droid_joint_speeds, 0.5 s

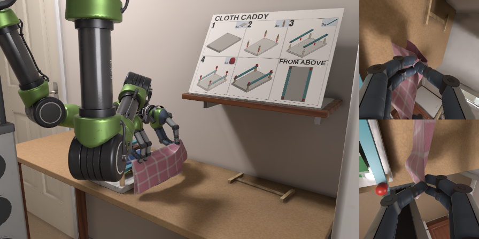R joints -30 -11 125 21 -101 125, 336 -75 135, 0 -29 -96, 1 -96 29, 0, tips 0 4 141, 12 17 145, -12 16 145. L joints -12 12 78 89 -78 90, 526 -86 145, 0 -75 -66, 0 -66 75, 0, tips 0 0 143, 12 -14 144, -12 -12 146. Torso joints 720. Base. Camera -344 -738 501, 78 57 -24, 59 -81 1

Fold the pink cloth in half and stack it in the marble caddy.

[0.01, 0.00, 0.00, 0.00, 0.00, -0.01, 1.00, 0.000, 0.000, 0.000, 0.000, 0.000, 0.000, 0.000, 0.000, 0.000, -0.01, 0.00, 0.00, 0.00, 0.01, 0.00, 1.00, 0.000, 0.000, 0.000, 0.000, 0.000, 0.000, 0.000, 0.000, 0.000, 0.000, 0.000, 0.000, 0.000]
